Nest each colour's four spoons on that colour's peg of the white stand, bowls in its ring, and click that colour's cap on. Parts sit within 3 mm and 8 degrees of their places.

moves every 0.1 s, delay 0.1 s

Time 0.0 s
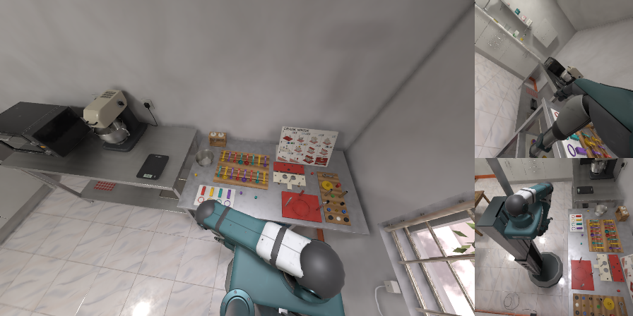C553 R480739286457588520425452546096t515488623i521606624m504606625e473642295 E509553

hold
B500500503
B499500510
B498500519
B497500529
B496500538
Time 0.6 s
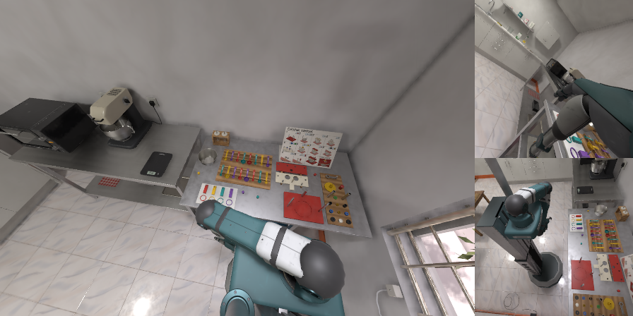C554 R480739286457588520425452546096t515488623i521606624m504606625e473642294 E509553

B495500547
R500500499 B495500555
B494500561
B493500566
B493499572
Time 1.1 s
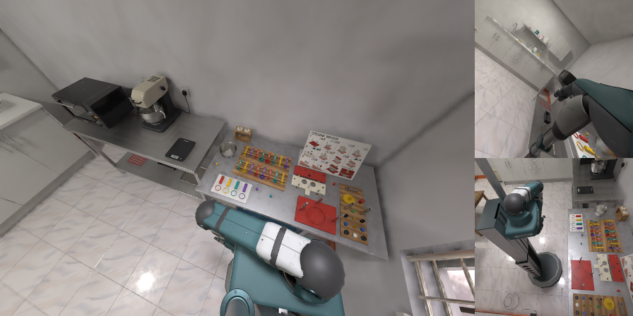C554 R480739285457588520425452546096t515488623i521606624m504606625e473642294 E509553

B493499577
B492499578
B492499580
B492499580
B492499579
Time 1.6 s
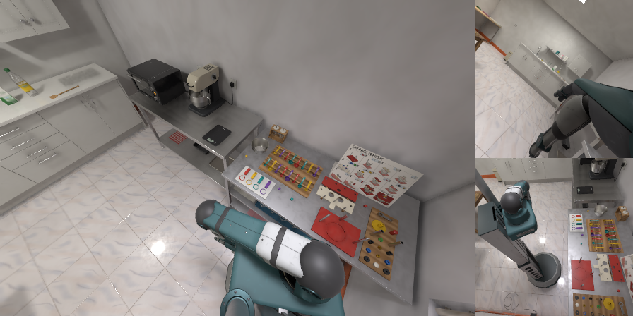C553 R480739286457588520425452546096t515488623i521606624m504606625e473642294 E509553

B492499577
B493499575
B493499570
B494499564
B494499558
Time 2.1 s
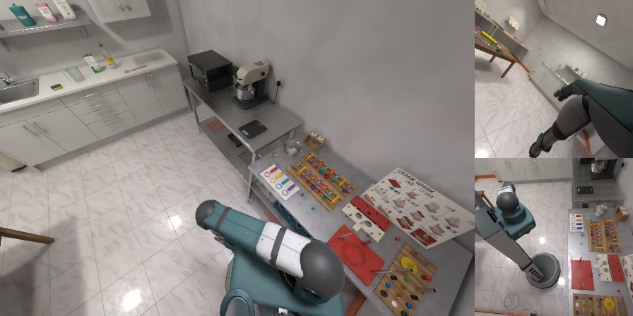C553 R480739286457588520425452546096t515488623i521606624m504606625e473642295 E509553

B495499552
B496500544
B497500535
B497500526
B498500516
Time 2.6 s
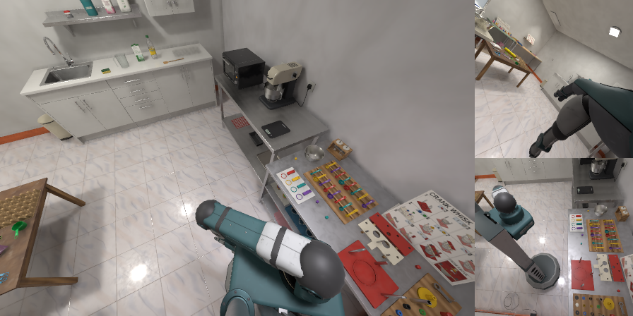C554 R480739286457588520425452546096t515488623i521606624m504606625e473642294 E509553

B500500508
R500500501 B505500508
B512500519
B521500534
B530501548
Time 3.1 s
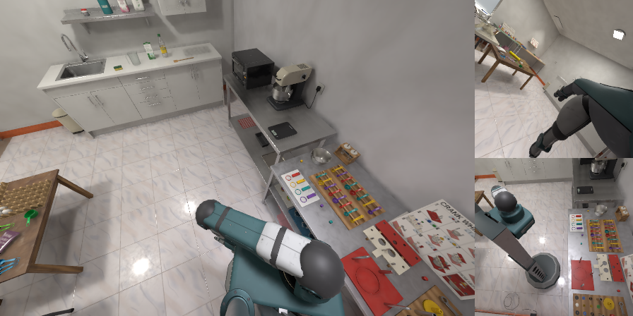C553 R480739286457588521425452546096t515488623i521606624m504606625e473642295 E509553

R500500500 B537502560
B541502568
B544503572
B546503574
B545503572
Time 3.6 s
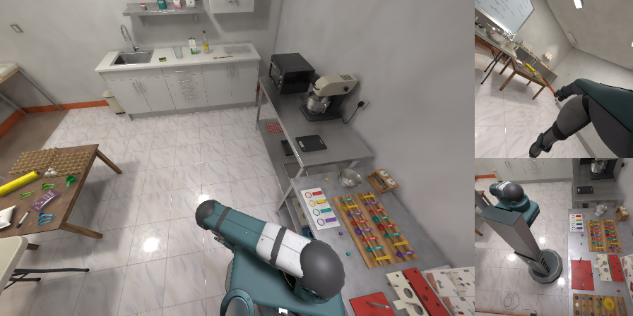C553 R480739286457588520425452546096t515488623i521606624m504606625e473642295 E509553

B541503567
B536502559
B530502547
B522501535
B513501520
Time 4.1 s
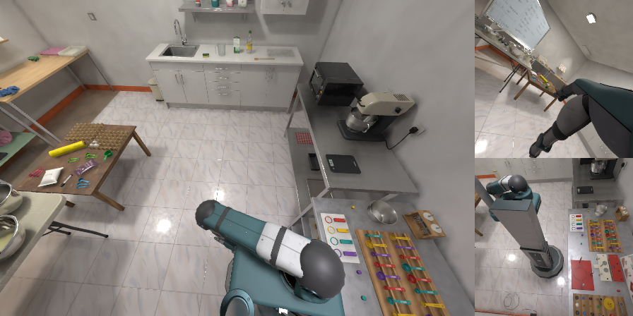C554 R480739285457588520425452546096t515488623i521606624m504606625e473642294 E509553

hold
R500499499
hold
hold
hold
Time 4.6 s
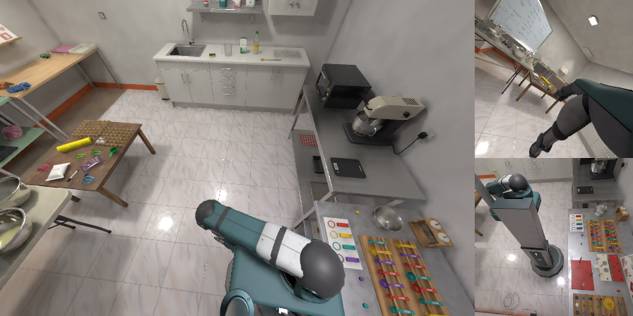C553 R480739286457588520425452546096t515488623i521606624m504606625e473642294 E509553

hold
hold
B500500500 E496500
E481500
E457500
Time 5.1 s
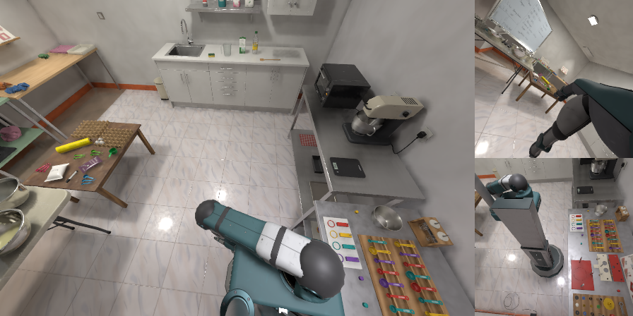C554 R479739285456588519424452545096t515488623i521606624m504606625e471642294 E508553

E427500
E398500
E372499
E353499
E340499
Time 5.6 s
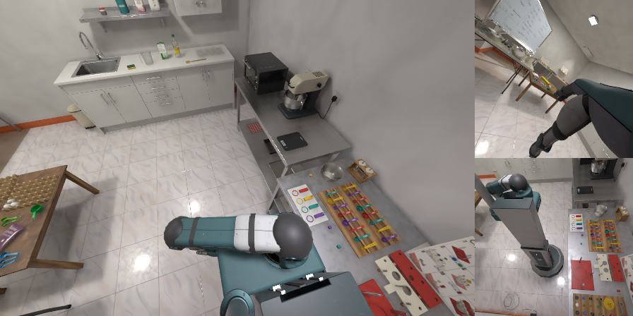C553 R454739268453588493412452498096t515488623i521606624m504606625e443642271 E476553

E336500
E338500
E348500
E365499
E389499
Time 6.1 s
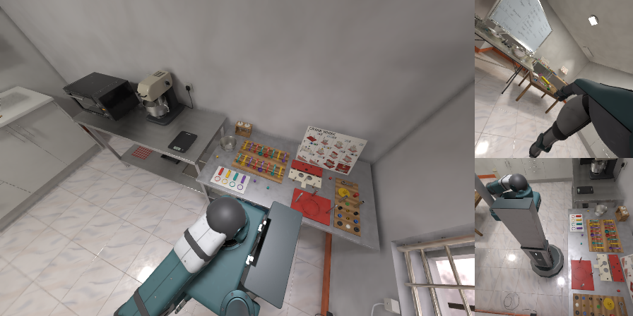C553 R442739224474588460444452432096t515488623i521606624m504606625e432642218 E427553

E417499
E449500
hold
hold
hold
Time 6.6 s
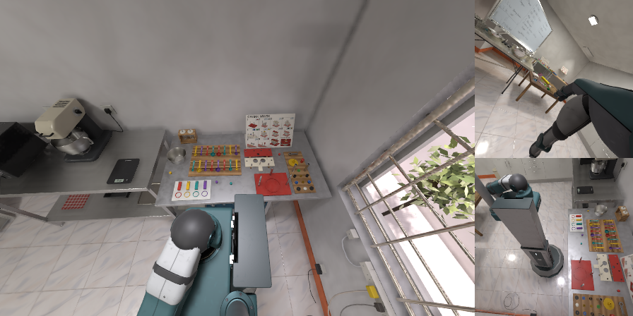C553 R447739208487588454466452419096t515488623i521606624m504606625e439642199 E410553

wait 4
Ri499500500m500496500
Ri497500500m500476497
Ri496500500m501449480
Ri495500500m502444456
Rm502464456
